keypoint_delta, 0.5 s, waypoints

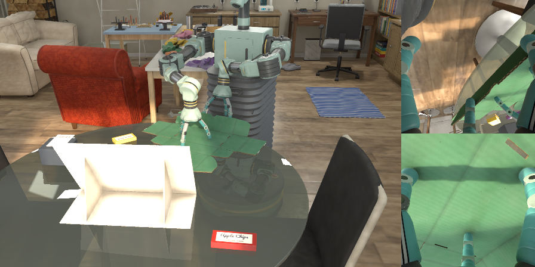R -56 748 1605, -1 100 0, 45 1 89, 142, tips 0 -81 147, 72 41 146, -72 42 146. L 85 713 1796, -12 97 -22, 55 -12 -83, 142, tips 0 83 144, 68 -39 147, -72 -36 146. Base. Camera 762, -1 41 91, 100 2 0

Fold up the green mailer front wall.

R500516501506501506498500493t500506502i490502503m508501502 L485475433499501500496500499t500495502i500500500m494502498 B500500500
